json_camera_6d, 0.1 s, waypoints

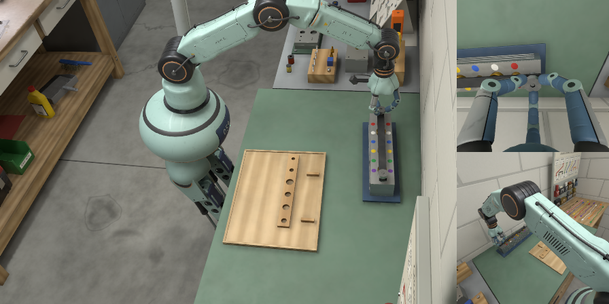R 499 -143 1621, 16 67 72, 69 -60 41, 23, tips 0 -20 146, 17 9 146, -17 11 146. Base. Camera 1270, -16 -67 -72
{"arm": {"position": [0.499, -0.143, 1.621], "rotation": [-0.710, -0.430, 0.558, 0.686, -0.600, 0.411], "gripper": 0.023, "thumb": [0.000, -0.020, 0.146], "index": [0.017, 0.009, 0.146], "middle": [-0.017, 0.011, 0.146]}, "base": [0.000, 0.000, 0.000]}

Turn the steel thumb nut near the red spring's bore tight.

{"arm": {"position": [0.499, -0.143, 1.620], "rotation": [-0.107, -0.716, 0.690, 0.982, -0.184, -0.039], "gripper": 0.009, "thumb": [0.000, -0.007, 0.140], "index": [-0.001, 0.000, 0.136], "middle": [-0.001, 0.000, 0.137]}, "base": [0.000, 0.000, -0.001]}
